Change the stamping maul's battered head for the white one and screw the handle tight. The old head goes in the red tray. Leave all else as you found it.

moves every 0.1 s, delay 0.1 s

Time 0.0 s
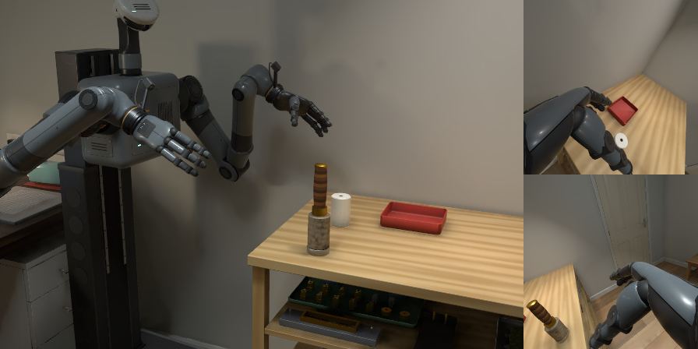C516 R468580559574562527537496407096t517487622i529606624m506607625r482607621e347599567 L541582663535559427418482446096t517513622i529394623m506393625r482393621e480630722

hold
R500499500 L500499500
R500496500e500496500 L500496500e500496500
R500491500e500491500 L500492500e499491500
R500487500e500487500 L500488500e499487501
R500484500e500484500 L500484501e499484501
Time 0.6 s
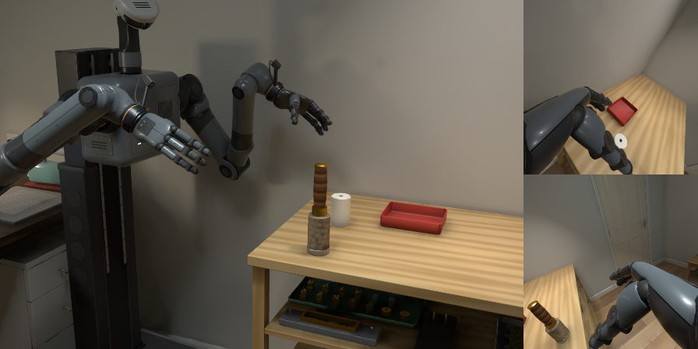C516 R468578559574562527537496407096t517487622i529606624m506607625r482607621e347597566 L541580663535559427418482446096t517513622i529394623m506393625r482393621e480628721

R500481500e500481500 L500480501e500481500
R500477500e500479499 L500477500e502479498
R500474500e502477497 L500474500e505477497
R500476500e501478498 L500476500e504478498
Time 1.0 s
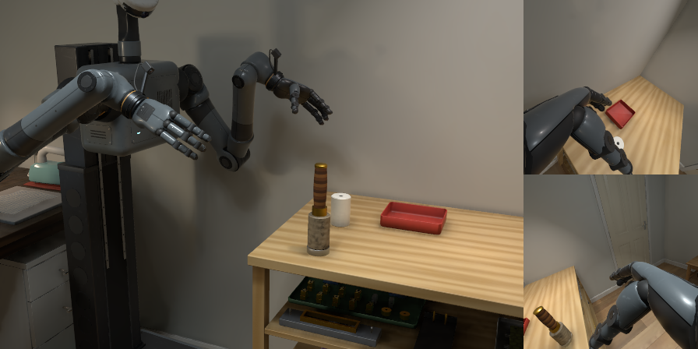C516 R468570559574562527537495407096t517487622i529606624m506607625r482607621e347588566 L541572663535559427418482446096t517513622i529394623m506393625r482393621e481620721

R500479500e500480500 L500479500e501480499
R500480501e500480500 L500480500e499480500
R500480501e499480501 L499480500e499480501
R499480500e499480501 L500480500e499480501
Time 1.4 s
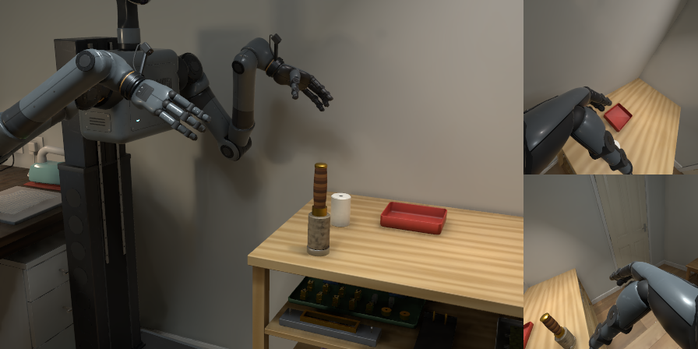C516 R468560559574562527537495407096t517487622i529606624m506607625r482607621e348579565 L541562663535559427418482446096t517513622i529394623m506393625r482393621e482610720

R499479500e500480500 L500479500e500479500
R500480500e500479500 L500480500e500480500
R501481500e500480500 L500481500e499481501
R500480500e500480500 L500480500e500480500
